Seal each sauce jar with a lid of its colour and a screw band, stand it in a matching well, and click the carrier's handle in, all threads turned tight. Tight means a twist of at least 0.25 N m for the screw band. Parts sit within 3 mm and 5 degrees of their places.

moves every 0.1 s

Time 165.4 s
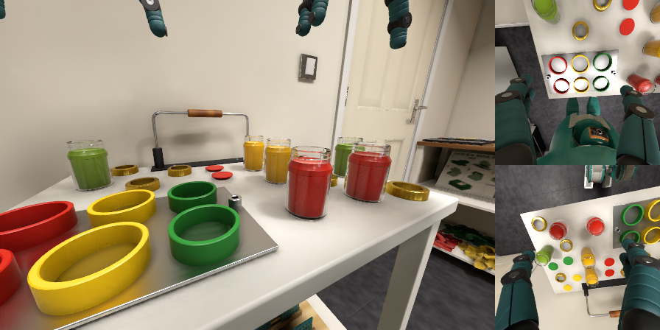C514 R536470311500600500405500468126t500425646i512574647m488574647e606429296 L455470301500600499595500532126t500575645i512426647m488426647e396424257

hold
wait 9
B500501504
B499502516
B498504532
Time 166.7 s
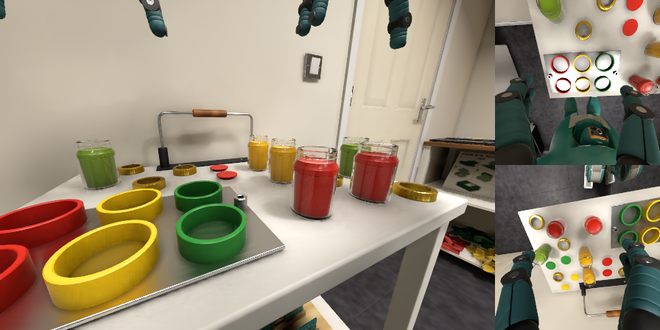C514 R536470311499600500405499468126t500425646i512574647m488574647e608429295 L455470301500600499595500532126t500575645i512426647m488426647e397423259

B496506546
B496507557
B495508566
B495509571
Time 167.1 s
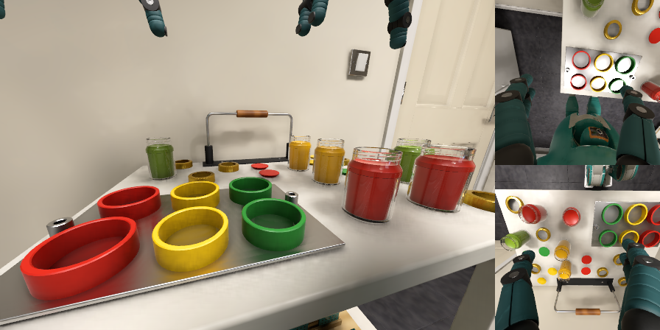C514 R536470311500600500405499468126t500425646i512574647m488574647e609429294 L455470301500600499595500532126t500575645i512426647m488426647e398423261

B495509571
B495509567
B495508560
B496506550
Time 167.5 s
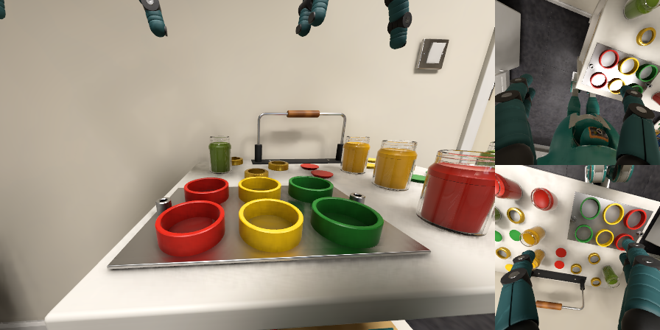C514 R536470311500600500405500468126t500425646i512574647m488574647e608429294 L455470301500600499595500532126t500575645i512426647m488426647e397424260

B497504537
B499502522
hold
hold
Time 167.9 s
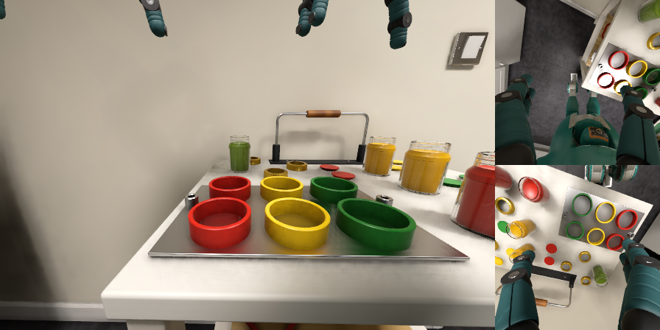C514 R536470311500600500405500468126t500425646i512574647m488574647e606429296 L455470301500600499595500532126t500575645i512426647m488426647e396424257

hold
hold
hold
hold
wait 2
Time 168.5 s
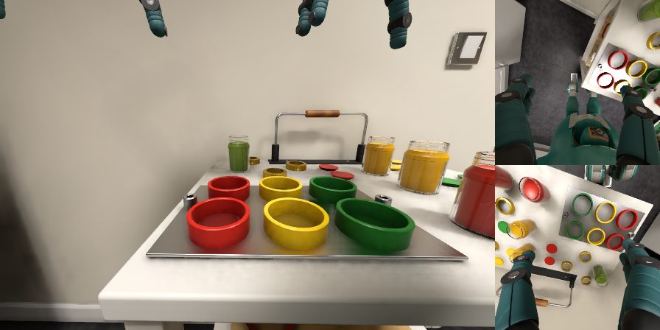C514 R536470311500600500405499468126t500425646i512574647m488574647e606429296 L455470301500600499595500532126t500575645i512426647m488426647e396424257

Le503489494
Le505481489
Le507479488
Le507481488
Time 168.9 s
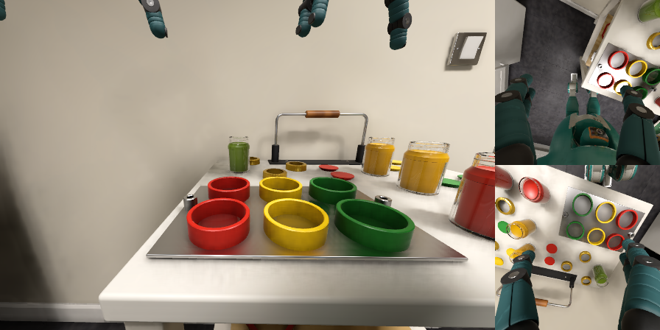C514 R536470311500600500405499468126t500425646i512574647m488574647e606429296 L455470301500600499595500532126t500575645i512426647m488426647e398418254

Le508482488
Le509483489
hold
hold
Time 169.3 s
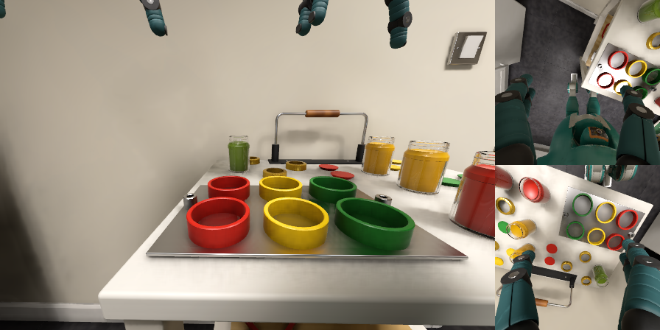C514 R536470311500600500405499468126t500425646i512574647m488574647e606429296 L455470301500600499595500532126t500575645i512426647m488426647e401411250

hold
hold
hold
Rt500506500i500494500m500494500 L512504490494499493500t500493500i500507500m500507500e495509506
Rt500512500i500488500m500488500 L525507480487498485500t500488500i500512500m500512500e490522514
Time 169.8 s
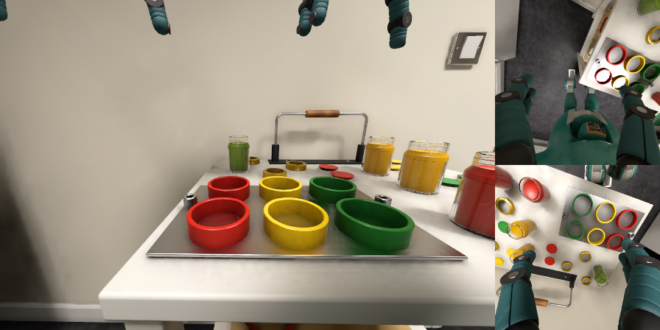C514 R536470311499600500405499468125t500428646i512570647m488570647e606429296 L459471298507599493594495533125t500572646i512430647m488430647e400412251

L535505473480497479500t500488500i500512500m500512500e488528517
Rt500510499i500490499m500490499 L541500469476495475500t500490500i500511500m500511500
Rt500507500i500489500m500489500 L545491468473492473500t500493500i500511500m500511500
Rt500506500i500489500m500489500 L546483470470490472500t500495500i500511500m500511500
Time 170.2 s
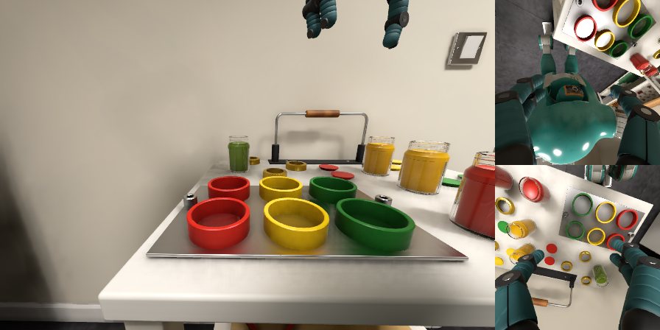C514 R536470311500600500405499468099t500441646i512556647m488556647e606429296 L477469284543582463585477547098t500559646i512444647m488444647e396423257

Rt500505500i500488500m500488500 L543472476468488472500t500495500i500511500m500511500e493523510
Rt500506500i500489499m500489499 L539464483466486472500t500494500i500504500m500504500e493525510
Rt500507500i500489494m500489494 L533457494464485473500t500493500i500504500m500504500e492525508
Rt500508499i500488489m500488489 L527454504462484475500t500496500i500500499m500500499e494524508
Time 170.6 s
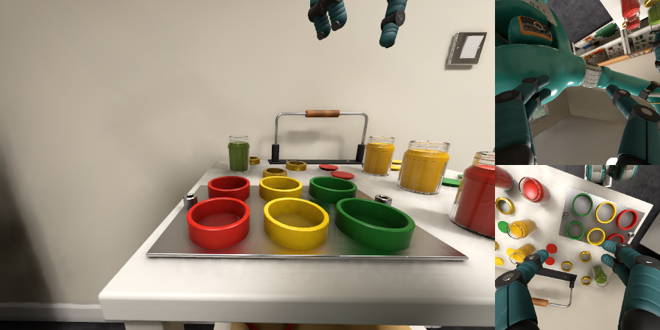C514 R536470311500600500405499468077t500448646i512542644m488542644e606429296 L494451278577533445563478575084t500552646i512451647m488451647e393433261

Rt500509499i500494493m500494493 L520454516461483477500t500492501i500510500m500510500
Rt500509496i500496494m500496494 L514456525460483479500t500500499i500501500m500501500
Rt500509493 L506461536460484481500t500498499i500503500m500503500
Rt500508492i500501500m500501500 L500467544459485483500t500499499i500497500m500497500e495524504
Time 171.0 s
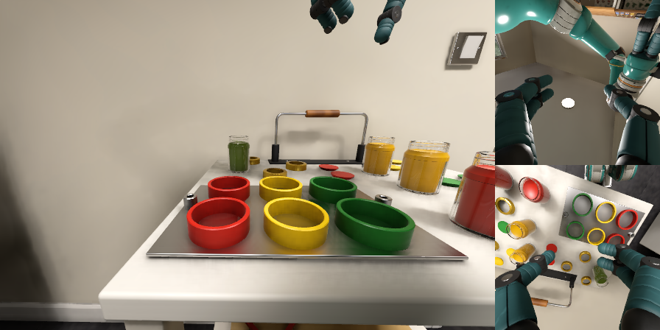C514 R536470311500600500405499468060t500459641i512536636m488536636e606429296 L499432291590480462541513590077t500550645i512455647m488455647e390444264

Rt500510499i500494498m500494498 L495475551458485485500e494524502
Rt500499501i500500499m500500499 L491484555457486486500t500499500e494524501
Rt500500496i500500499m500500499 L486495557457488487500e495524501
Rt500506496i500496499m500496499 L484504557458489488500e495524500
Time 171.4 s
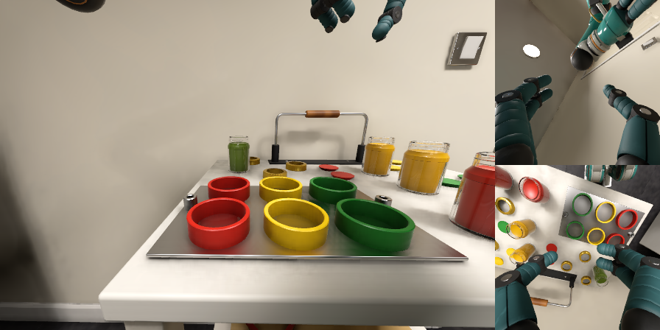C514 R536470311500600500405499468055t500463638i512535636m488535636e606429296 L494426315587451502532560573077t500548645i512453647m488453647e388454265

Rt500500496i500501500m500501500 L483515555459490489500e495524499
R502500501500501500500t500499498 L483521551460492489500e496523499
R515506505500505500500i500503501m500503501 L482530547460494490500e495522497
R530512510500509500500 L483538544460495490500e497521498
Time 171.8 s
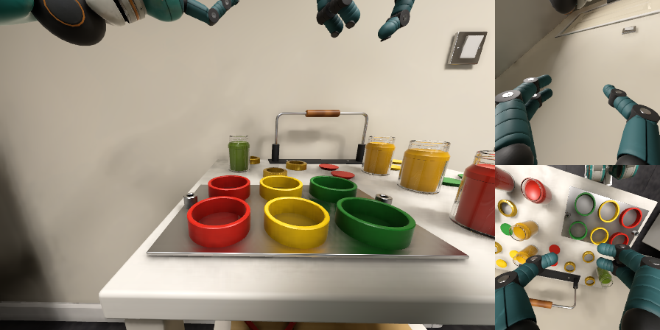C514 R541471312500600500404500473055t500463635i512535636m488535636e608430295 L486437338577451541538587532078t500548645i512453647m488453647e386463264

R544517514500513500500 L485542538461496490500e497518497
R552521517500516500500 L486548533461498490500e497516497
R556523519500517500500 L487552526461499489500e497513496
R556524519500517500500 L489555520460500489500e498507497
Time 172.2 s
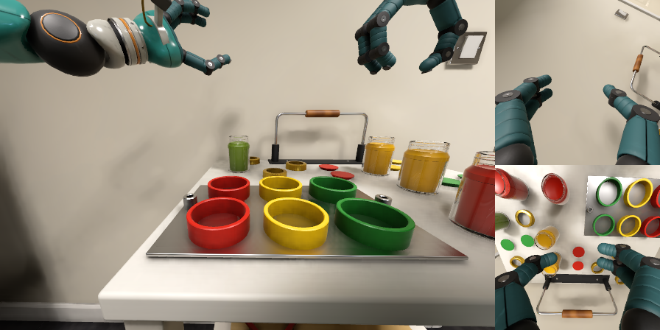C514 R563481319499600499400499496056t500463634i512536636m488536636e622441283 L480459351570472566551584481078t500548645i512453647m488453647e385471263

R556525519501518500500 L492557512460501488500e497500497
R556526519501518499500 L494560506460502487500e498498498
R556526519500517499500 L497558499459503485500e498497498
R555528519500517499500 L500558492458504483500
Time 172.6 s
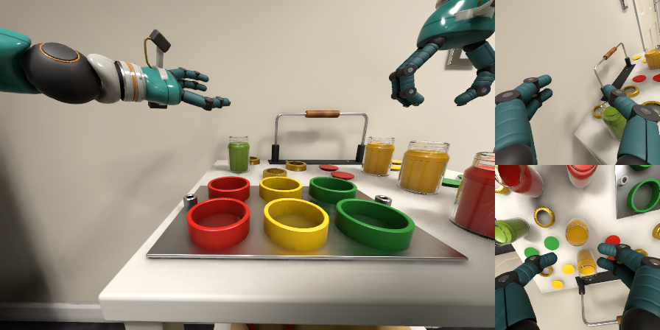C514 R587492327499600499402500522056t500463634i512536636m488536636e630449271 L478485353570500572564545438078t500548645i512453647m488453647e384471261

R553531518500517500500 L504556484458505482500
R549532517501515500500 L506550481462505483500
R536533512501511499500e503505492 L504544487476503489500
R520533507501506499500e502505496 L501539495491501496500
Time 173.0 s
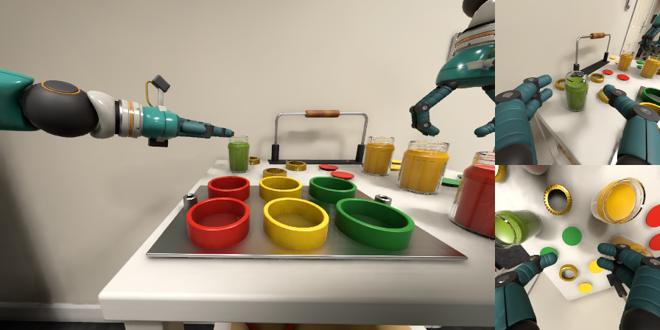C514 R606506333500600500409500541056t500463634i512536636m488536636e632451265 L481506346575516564565500424078t500548645i512453647m488453647e383479260

R507533504e501503498 L499533500
R502531501500501500500 L499526500
R500520499 L500515500
hold
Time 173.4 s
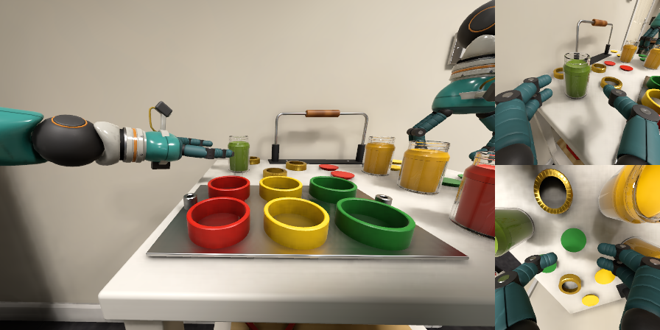C514 R607517333500600499409500542056t500463634i512536636m488536636e632452264 L480515346575516564565500424078t500548645i512453647m488453647e385491257

hold
hold
hold
R501511499 L508506508
R503522497 L516512515
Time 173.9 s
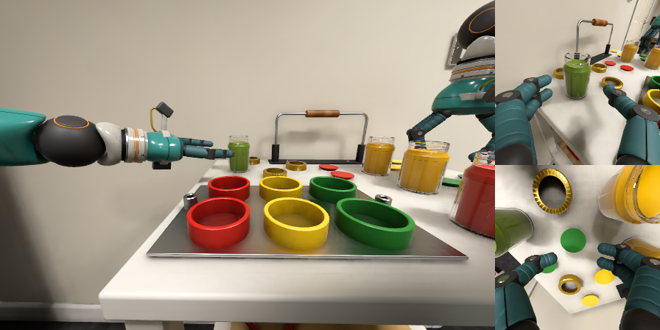C514 R607518333500600500409500542056t500463634i512536636m488536636e633452264 L482516347575516564565500424078t500548645i512453647m488453647e386492259

R504526496 L522512519
R503522497 L522507519
R501518498 L518503516
R500514499 L514501512
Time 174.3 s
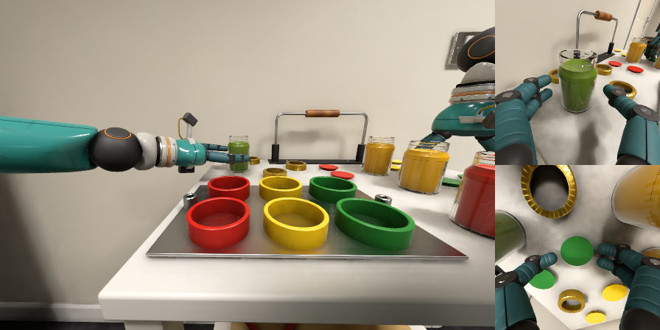C514 R608528331500600500409500542056t500463634i512536636m488536636e632451264 L490519355576516564564500423078t500548645i512453647m488453647e395496266

R500508500 L508500507
hold
hold
hold
Rt500507496i500496495m500496495 Lt500491500i500508500m500508500
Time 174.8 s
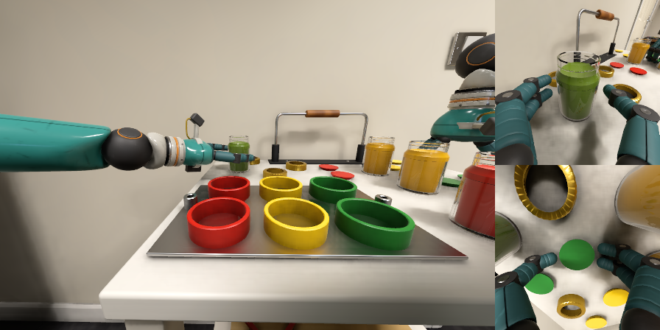C514 R608529332500600500409500542056t500463634i512535636m488535636e632451265 L492519357575516564565500424078t500548645i512453647m488453647e397496268

Rt500507495 Lt500488500i500512500m500512500
Ri500496495m500496495 Lt500489500i500512500m500512500
Rt500501498i500496498m500496498 Lt500489500i500511500m500511500
Ri500496499m500496499 Lt500497500i500503500m500503500
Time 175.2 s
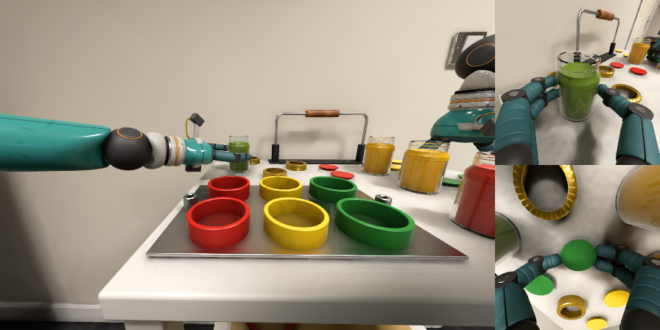C514 R608530331500600500409500542045t500469629i512531631m488531631e632451265 L492519357575516564565500424056t500537646i512464647m488464647e397495267

Ri500495500m500495500 Lt500494499i500504499m500504499
Rt500502500i500495500m500495500 Lt500492499i500506499m500505499
Rt500498502i500499500m500495500
Rt500501500m500500499 Lt500490498i500508499m500508499
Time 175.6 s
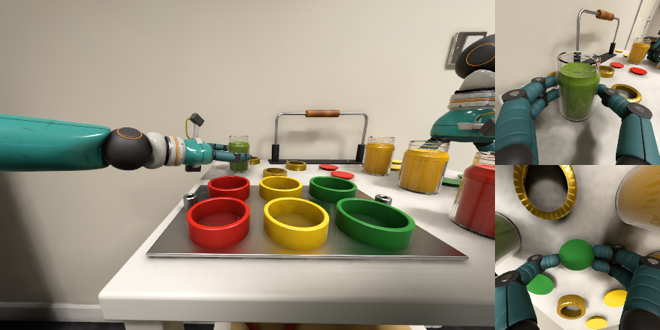C514 R608530331500600500409500542042t500468630i512527631m488526631e632451265 L492519357575516564565500424054t500536646i512465647m488465647e397495268

Rt500503500i500499499m500500499
Ri500498499
R500502500t500503498i500497499m500499500
R500503500t500504498i500496499m500497499
R500504500m500496500
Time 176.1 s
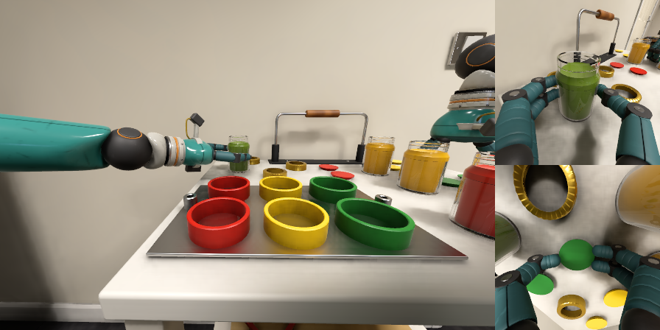C514 R608530332500600500409500542041t500469629i512527630m488526630e632451265 L492519357575516564565500424054t500535645i512465647m488465647e397495268

Rm500497500
Ri500496500
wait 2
R500496499e501503498
R500488499e502506496
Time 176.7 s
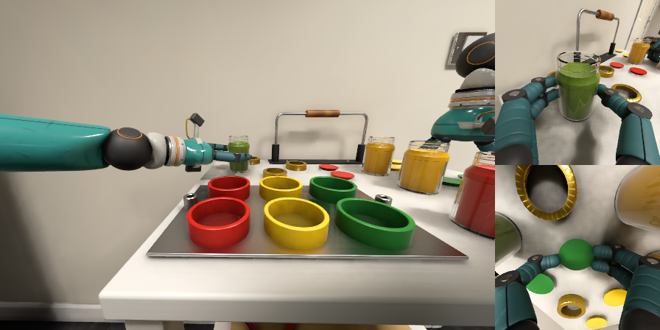C514 R608529331500600500409500542041t500469629i512527631m488526631e632452265 L492519357575516564565500424054t500535645i512465647m488465647e397496267

R500478500e502502494
R500471500e501500496
R498465500e501500496
R495461502500499500500
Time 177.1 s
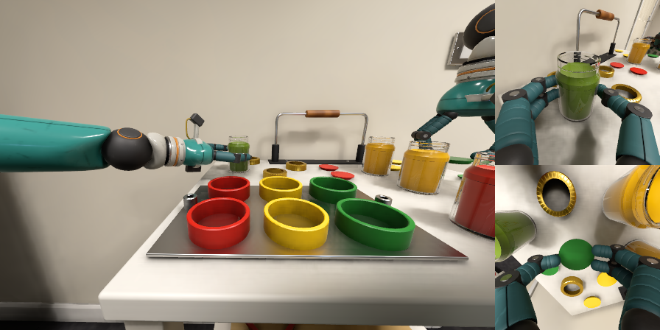C514 R608516331500600500409500542041t500469629i512527631m488526631e633453263 L492519357575516564565500424054t500535645i512465647m488465647e397496267

R486460504500498500500
R474461506500497500500
R460467509500495499500
R449475512500494499500
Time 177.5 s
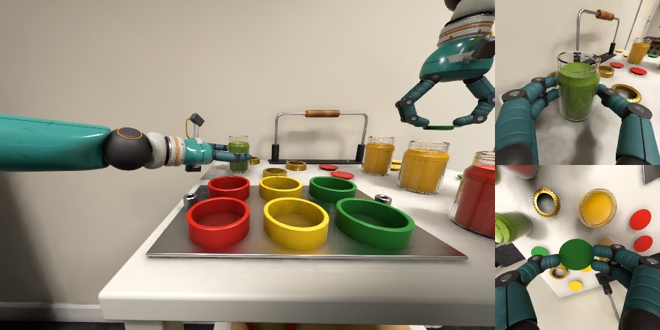C514 R595500335500600501407500536041t500469629i512527631m488526631e631449269 L492519357575516564565500424054t500535645i512465647m488465647e397495268

R443482514499493500500
R441488514499493500500
R440493514500493500500
R439496515500492501500e469483539
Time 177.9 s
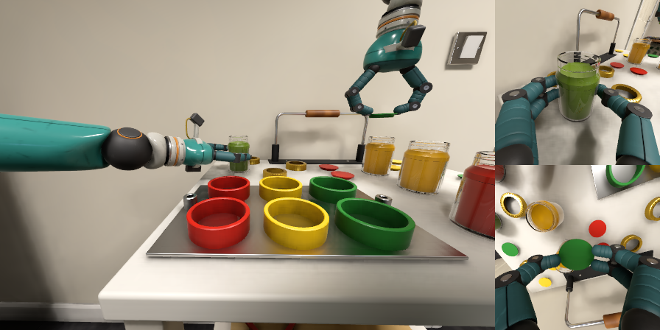C514 R569495341501600500403501526041t500469629i512527631m488526631e621443286 L492519357575516564565500424054t500535645i512465647m488465647e397495268

R439499515500492501500e465483538
R440501515501493500500e461484536
R440504514500493500500
R440504515500493501500
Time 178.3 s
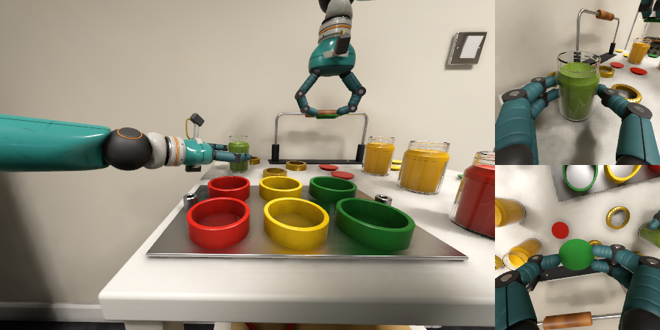C514 R543496348501600500401501515041t500469629i512527631m488526631e604436303 L492519357575516564565500424054t500535645i512465647m488465647e397496268

R439506515500492501500
R440507515501492501500
R440509514501493500500e447498524
R441509514500493500500e445500520
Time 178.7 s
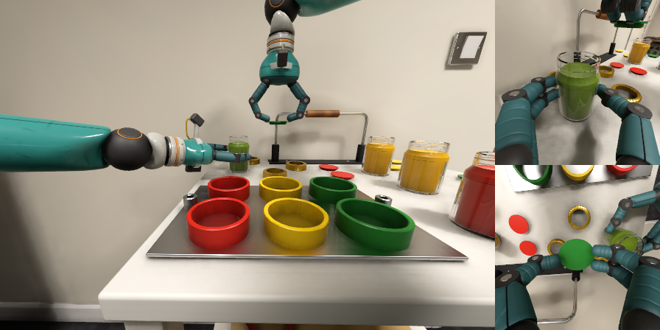C514 R517500355501600500400501504041t500469629i512527631m488526631e582435315 L492519357575516564565500424054t500535645i512465647m488465647e397496267

R443509514500493501500e446505517
R447510513500493501500e449509513
R456508511501495501500
R467507508501496500500
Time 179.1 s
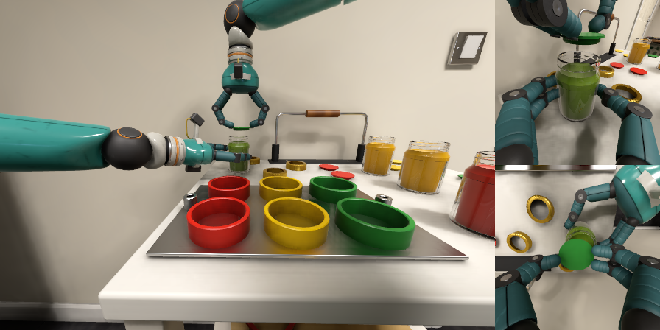C514 R496503361500600499400500496041t500469629i512527631m488526631e560438321 L492519357575516564565500424054t500535645i512465647m488465647e397495268

R482504504
R494501501
hold
hold
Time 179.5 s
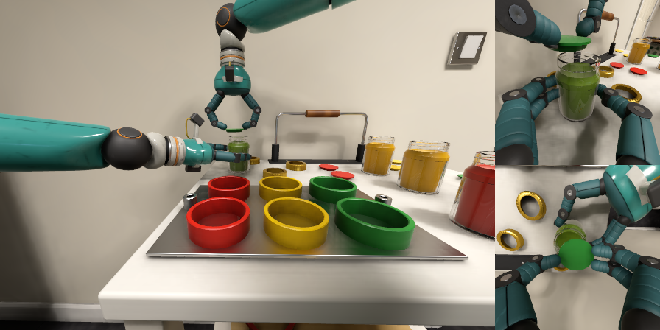C514 R493504361500600500400500494041t500469629i512527631m488526631e554439322 L492519357575516564565500424054t500535645i512465647m488465647e397495268

hold
R504500497
R508501494
R508502495
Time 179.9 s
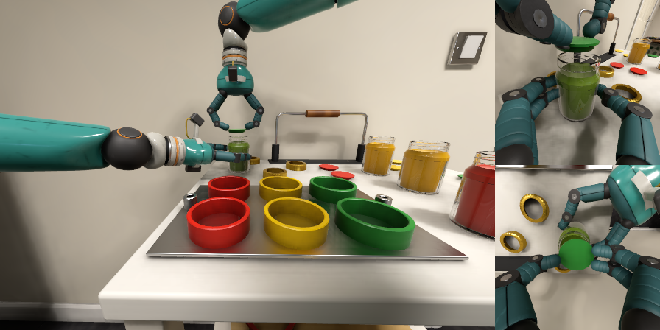C514 R495504360500600500400500494041t500469629i512527631m488526631e557439321 L492519357575516564565500424054t500535645i512465647m488465647e397495268

R505502497
R502504499
R501505500
R501507500
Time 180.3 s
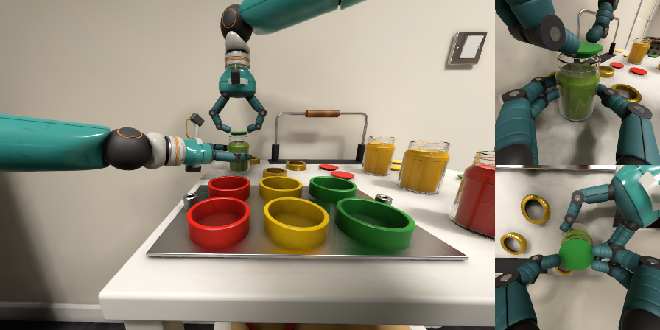C514 R496506359500600500400500494041t500469629i512527631m488526631e559439321 L492519357575516564565500424054t500535645i512465647m488465647e397495267

R500506500
R500504500
hold
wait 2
Rt500502500i500498499m500498499
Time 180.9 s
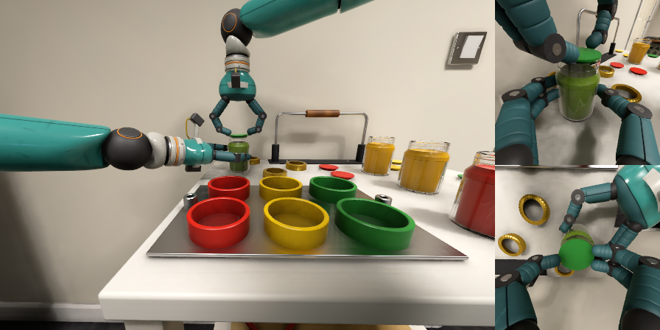C514 R496507359500600500400500494041t500469629i512527631m488526631e559440322 L492519357575516564565500424054t500535645i512465647m488465647e397495268

Rt500501500i500499500m500499500
Rt500498500i500502500m500502500
Rt500497500i500503500m500503500
Rt500495501i500505500m500505500
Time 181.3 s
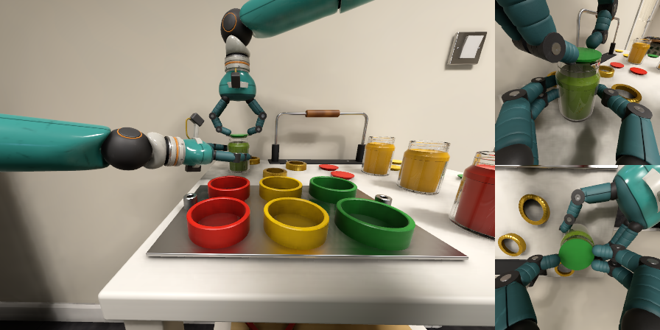C514 R496507359500600500400500494043t500467629i512528631m488527631e559440322 L492519357575516564565500424054t500535645i512465647m488465647e397495267

Rt500494505i500509506m500510506
Rt500495507
hold
Rt500500503i500502502m500502502
